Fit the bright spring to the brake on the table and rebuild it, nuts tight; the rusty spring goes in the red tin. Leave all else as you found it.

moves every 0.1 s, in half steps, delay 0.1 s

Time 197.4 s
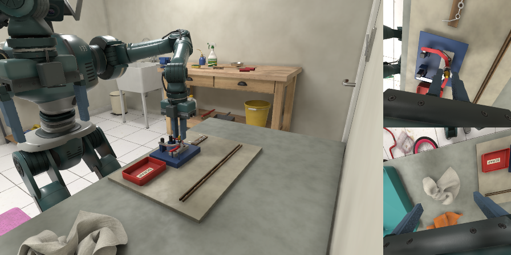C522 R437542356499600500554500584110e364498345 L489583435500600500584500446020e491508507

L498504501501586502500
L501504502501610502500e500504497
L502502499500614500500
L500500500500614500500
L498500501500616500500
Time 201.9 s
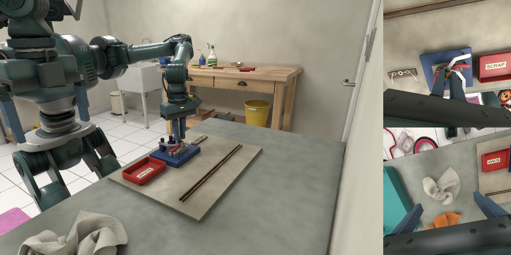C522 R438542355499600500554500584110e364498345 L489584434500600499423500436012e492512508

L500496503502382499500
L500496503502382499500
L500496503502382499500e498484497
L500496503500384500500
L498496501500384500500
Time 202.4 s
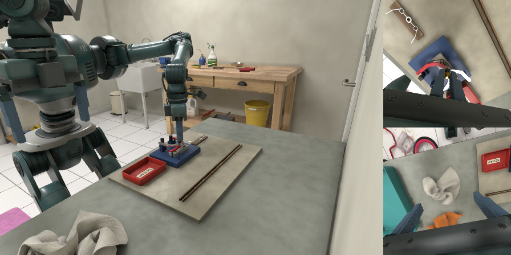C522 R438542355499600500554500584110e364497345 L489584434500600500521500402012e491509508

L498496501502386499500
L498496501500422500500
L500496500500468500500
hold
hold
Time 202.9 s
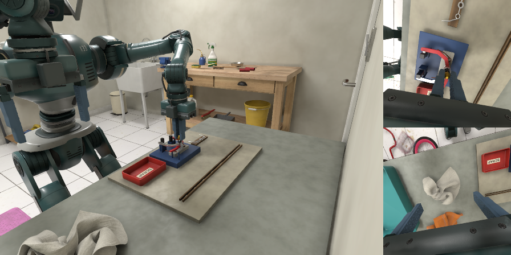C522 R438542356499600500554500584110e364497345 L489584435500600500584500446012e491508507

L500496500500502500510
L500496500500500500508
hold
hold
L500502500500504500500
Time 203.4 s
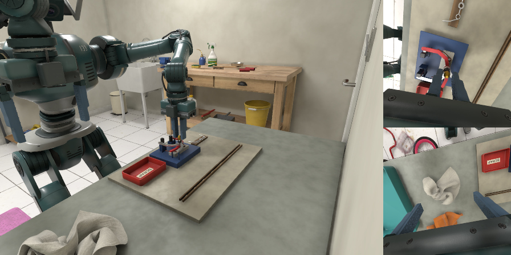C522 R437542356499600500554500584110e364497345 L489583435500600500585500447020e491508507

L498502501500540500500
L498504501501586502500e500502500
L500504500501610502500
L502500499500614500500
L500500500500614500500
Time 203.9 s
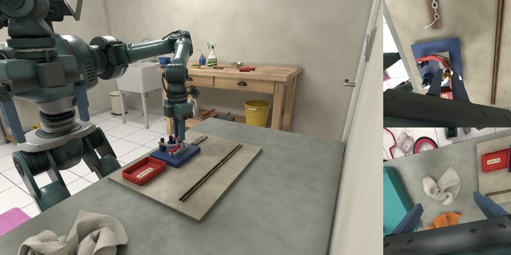C522 R437542356499600500554500584110e364498345 L489584435500600500545500411020e491509507

L500500500500616500500
L500500500500616500500e501506502
L500500500500616500500
L500500500498616501500
L500500500501616502500e500502500
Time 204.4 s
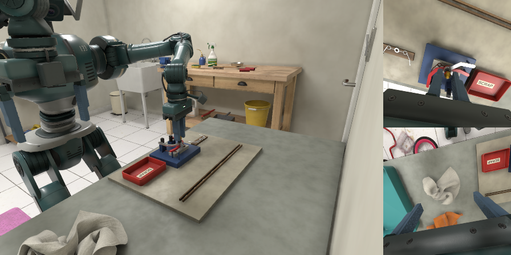C522 R438542356500600500554500584110e364497345 L489583435501600500442501419020e491511508

L500500500500614500500
L500500500500614500500
L500502500501616502500
L500500500501616502500
L500500500498616501500e500500500
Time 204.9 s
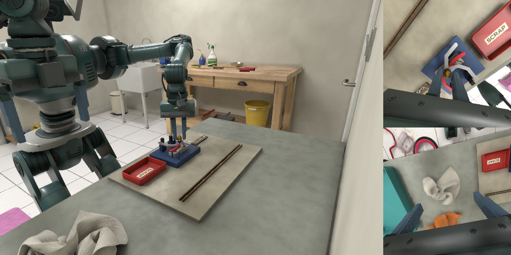C522 R437542356499600500554500584110e364498345 L489584435500600500401500514020e492513508

L500500500498616501500
L500500500500614500500
L500500500500614500500
L500500500500616500500
L501500502500616500500
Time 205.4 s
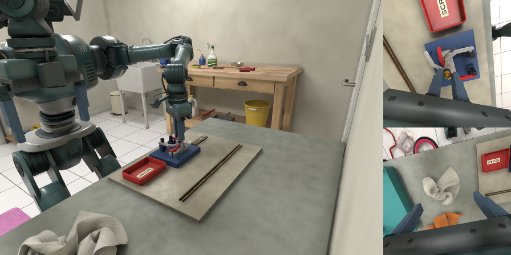C522 R437542356499600500554500584110e364498345 L489584435500600500466500594020e492514509

L501500502501616502500e500498500
L500500500501616502500
L499500498500614500500
L500500500500612500487
L500500500500576500500
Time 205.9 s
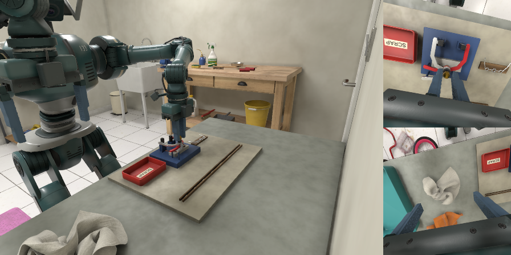C522 R437542356499600500554500584110e364497345 L489584435500600500568500573020e492515509

L500500500500530500500
hold
L501500502500496500500
L501500502500462500500
L501500502502420499500e499492496
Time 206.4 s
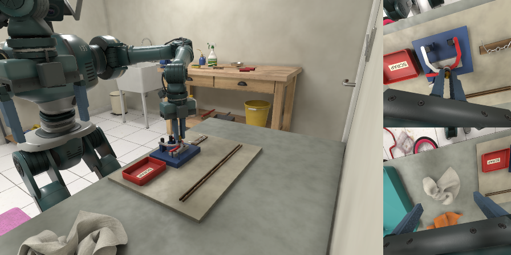C522 R437542356499600500554500584110e364497345 L489583434500600500588500547012e492516509

L501500502502396499500
L501500502500390500500
L501500502500390500500
L501500502502390499500e499490498
L501500502502390499500
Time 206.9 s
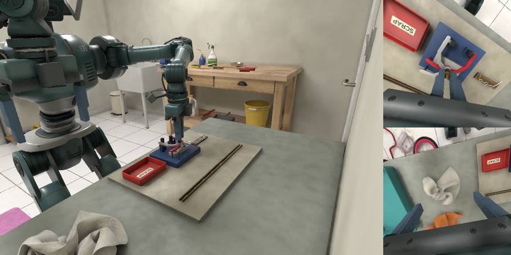C522 R437542355499600500554500584110e364497345 L489583434500600500519500598012e492515509

L501500502502392499500
L502498503502392499500
L502498503502390499500
L502498503502390499500
L502498503502390499500e499488498
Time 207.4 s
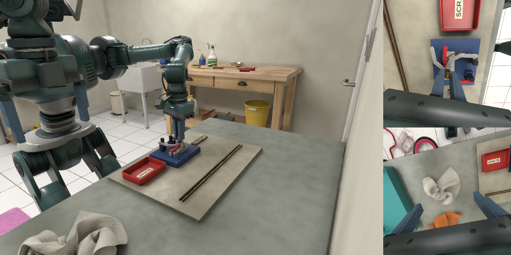C522 R437542355499600500554500584110e364498345 L489583434500600500426500568012e492514509

L502498503502390499500
L502498503502390499500
L501498504502390499500
L500498503502390499500
L500498503502390499500e498484497
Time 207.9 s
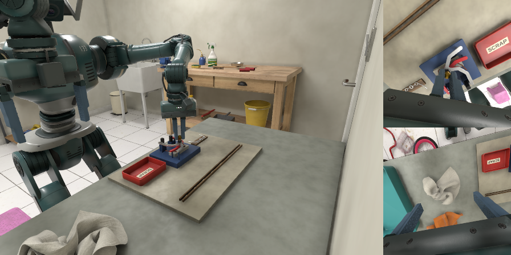C522 R438542355499600500554500584110e364498345 L489583434500600499404500472012e492512508

L500498503502390499500
L500498503502390499500
L500496503502390499500
L500496503502392499500
L500496503502392499500
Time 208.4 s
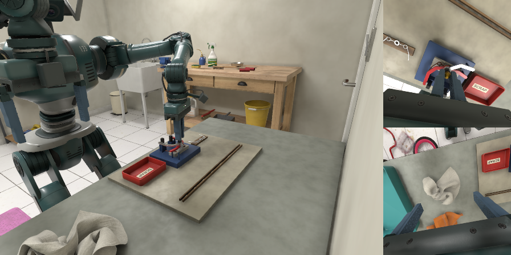C522 R438542355499600500554500584110e364498345 L489583434500600499474500403012e491510508

L500496503500390500500
L500496503500392500500e498486497
L501496502502428499500
L500496500502472499500
L500500500500494500500
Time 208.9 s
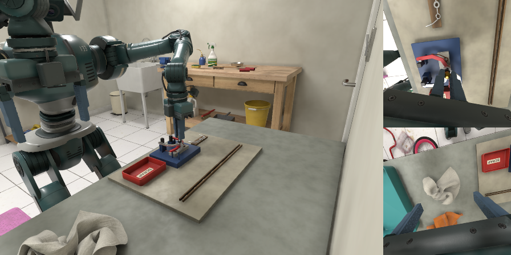C522 R437542356500600500554500584110e364498345 L489583435501600500560500420012e491508508

hold
hold
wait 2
L499500498
hold
hold
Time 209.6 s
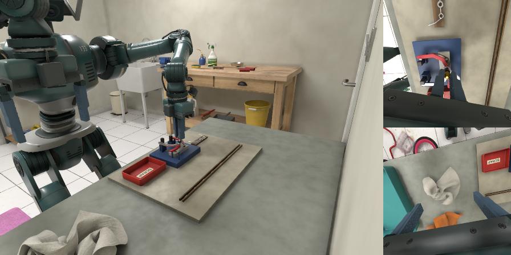C522 R437542356499600500554500584110e364498345 L489583435501600500562500422012e491508507

hold
L500488500
L502476499500508500500
L511472491500544500500
L524476479501584502500
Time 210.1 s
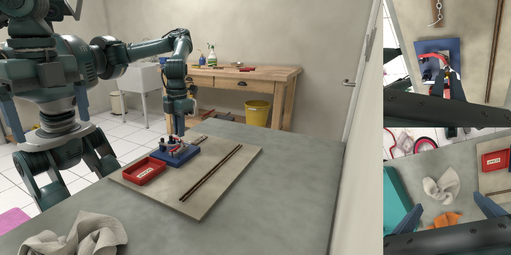C522 R437542356499600500554500584110e364498345 L489580434500600500557500418012e491507508

L534488466501604502500
L543500457500608500500
L547512453499608498500
L547522453500608500500
L544534456500608500500
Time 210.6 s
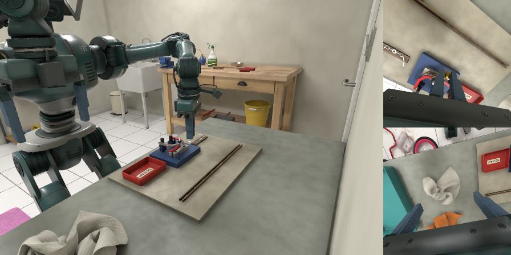C522 R437542356499600500554500584110e364498345 L500579424500600500464500407012e490511499

L541544461497608500500
L532554470497608500500
L523558477499608498500
L515556486499608498500e492530473
L508550494500602500500
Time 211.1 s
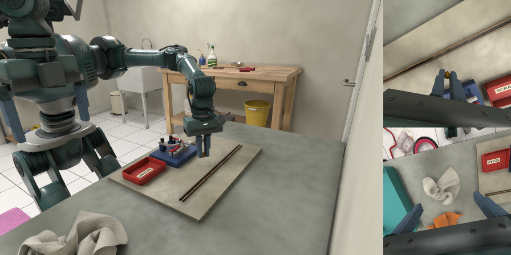C522 R438542356499600500554500584110e364498345 L509592415500600500402500481012e487522486

L503542498500564500500
L502530499
L500520500
L500512500500500500500
hold
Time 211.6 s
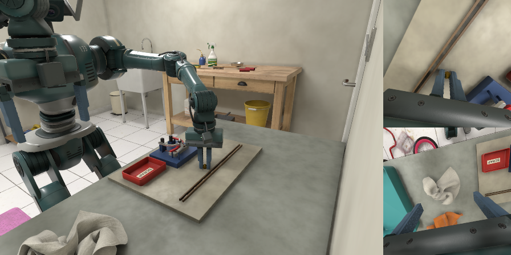C522 R437542356499600500554500584110e364498345 L509601414500600500402500519012e486527484

hold
hold
L500502500
L500500500500500500510
hold
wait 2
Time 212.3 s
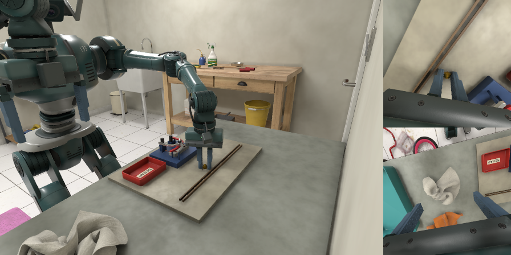C522 R437542356499600500554500584110e364498345 L509601414500600500402500520022e486527484

hold
hold
L500482500
L498462501500508500500
L494444505500544500500
L487434513500582500500
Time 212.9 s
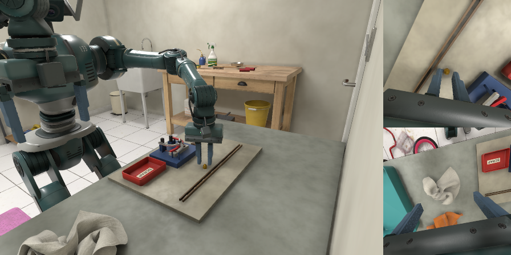C522 R437542356499600500554500584110e364498345 L509595415500600500403500526022e487525484

L474436528501600502500
L456446541501604502500
L446464552501604502500
L443480557501604502500
L445492553500604503500e508486557
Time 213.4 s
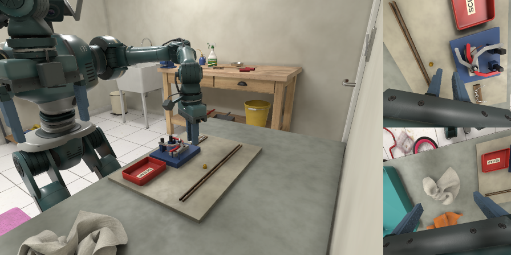C522 R437542356499600500554500584110e364498345 L499581425501600500465500594022e490516497

L453498547500604503500
L466502534501604502500
L479502521501596502500
L489502509501560502500
hold
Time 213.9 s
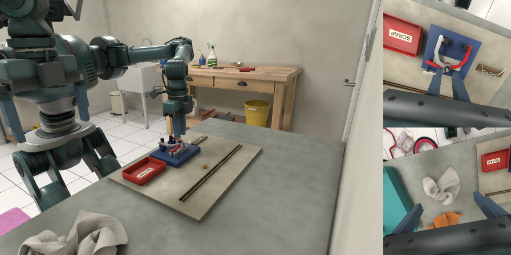C522 R437542356499600500554500584110e364498345 L489581434500600500553500585022e492515509

L500500500500502500500
L500500500500500500500
L500502500500498500500
L500510500500492500500
L500520500500488500500
L500526500500492500500
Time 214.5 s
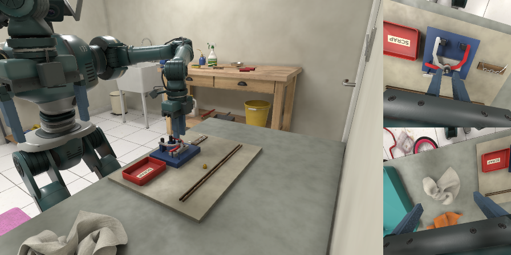C522 R437542356499600500554500584110e364498345 L489581434500600500556500583022e492516509

L501524502
L503514500
L500506500
hold
hold
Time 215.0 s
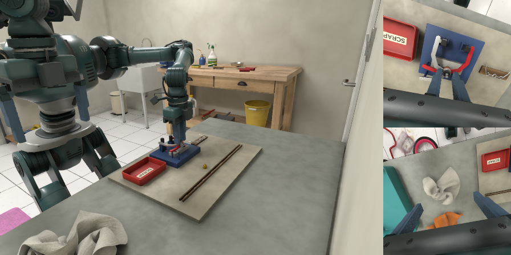C522 R437542356499600500554500584110e364498345 L489586434500600500552500586022e492518509

L500500500500500500485
hold
hold
hold
hold
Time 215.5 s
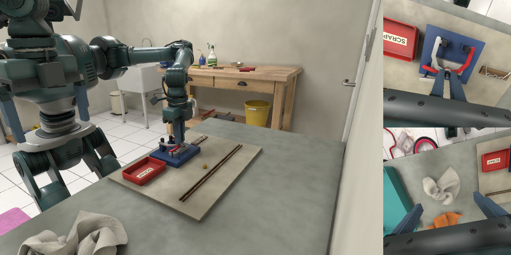C522 R437542356499600500554500584110e364498345 L489587434500600500552500586012e492518509

hold
L500500500500452500500
L500500500500404500500
L500500500500388500500e500494500
L500500500500388500500
L500498500502388499500
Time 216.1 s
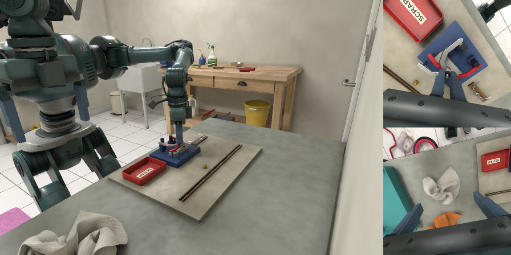C522 R438542356500600500554500584110e364497345 L489587434500600500487500599012e492518509

L500498500502388499500
L500498500499388498500e500492503
L500498500499386498500
L500498500500386500500
L500498500500388500500
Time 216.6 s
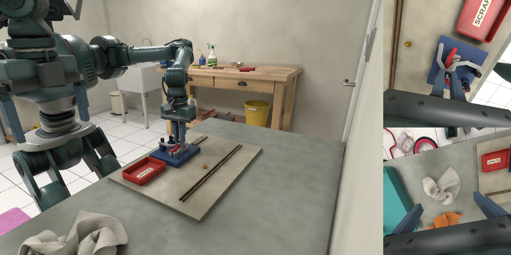C522 R437542356499600500554500584110e364497345 L489586434500600500407500537012e492517509

L500498500500388500500
L500498500500388500500e499488498
L500498500502388499500
L500498500502388499500
L500498500500386497500
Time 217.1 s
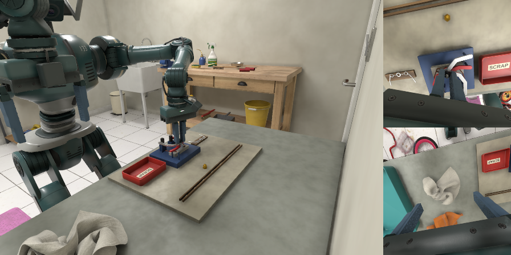C522 R437542356499600500554500584110e364498345 L489586434500600500416500446012e492515508

L500496500499386498500
L500496500500388500500
L500496500500388500500
L502496499500388500500e499488498
L502496499502388499500
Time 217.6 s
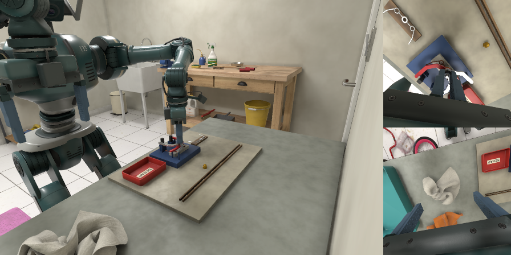C522 R438542356499600500554500584110e364498345 L489586434500600500518500402012e492515508

L502496499502388499500
L500496500499394498500
L500496500499434498500
L500496500500476500500
hold
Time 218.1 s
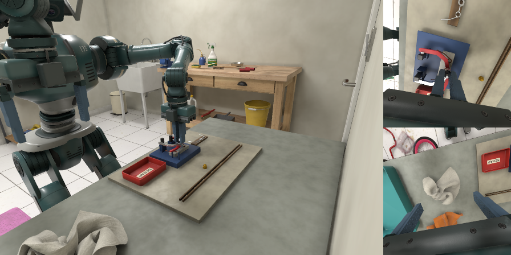C522 R438542356499600500554500584110e364498345 L489586434500600500584500446012e492514508

hold
L502496499500502500510
L500496500500502500508
hold
hold
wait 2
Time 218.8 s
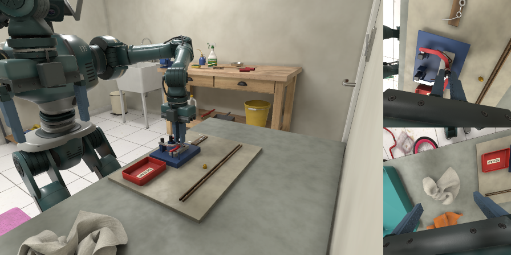C522 R438542356499600500554500584110e364498345 L489586434500600500584500446017e492514508

L500502500500508500500
L500504500500548500500
L500504500500592500500
L500504500500610500500
L501502502500614500500e500500500
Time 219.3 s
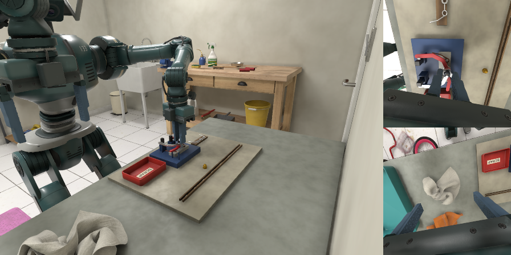C522 R437542356499600500554500584110e364498345 L489586434500600500560500420020e492515508

L501500502500616500500
L500498500500616500500
L500500500500616500500
L500500500501616502500
L500500500501614502500
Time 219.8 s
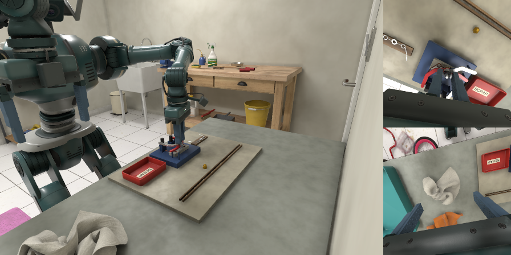C522 R437542356499600500554500584110e364498345 L489586434500600500457500410020e492516508

L500500500500614500500e500498500
L500500500500616500500
L500500500500616500500
L500502500500616500500
L500500500498616501500
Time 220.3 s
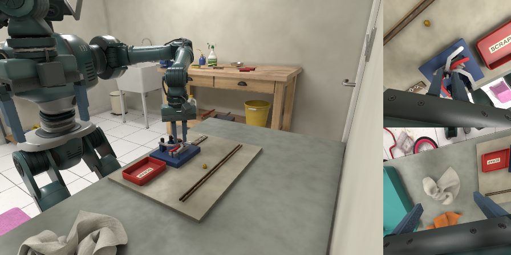C522 R437542356500600500554500584110e364497345 L489586434500600500400500496020e492516508

L500500500500614503500e500500500
L500500500501614502500
L500500500500616500500
L500500500500616500500
L498500501500616500500
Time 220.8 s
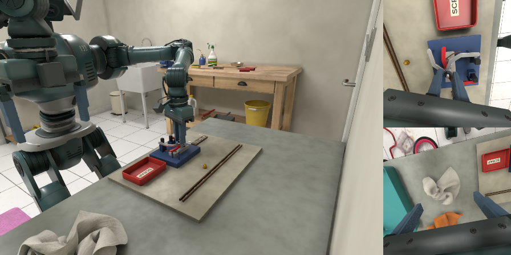C522 R437542356499600500554500584110e364497345 L489586434500600500451500587020e492517508

L498500501500616500500e500500500
L500500500500614500500
L502500499501614502500
L500500500501616502500
L500500500500608500487e500498500
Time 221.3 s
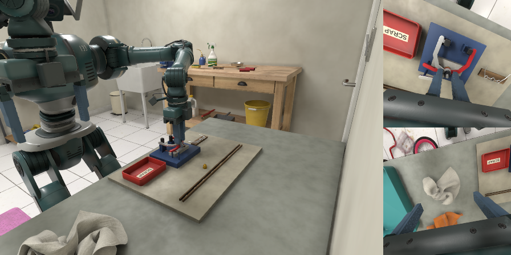C522 R437542356499600500554500584110e364497345 L489586434500600500554500584020e492518509

L500500500500566500500
L500500500500524500500
hold
L500500500500492500500
L500498500500450500500
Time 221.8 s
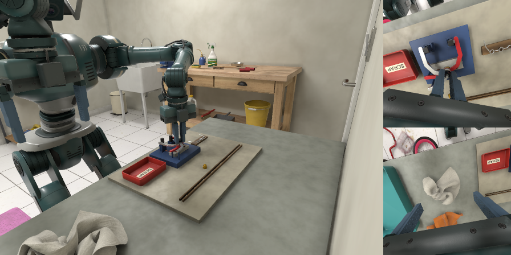C522 R437542356499600500554500584110e364497345 L489586434500600500589500546012e492518509

L500498500500408500500
L500498500500388500500e500494503
L500498500500384500500
L500498500500386500500
L500498500499386498500
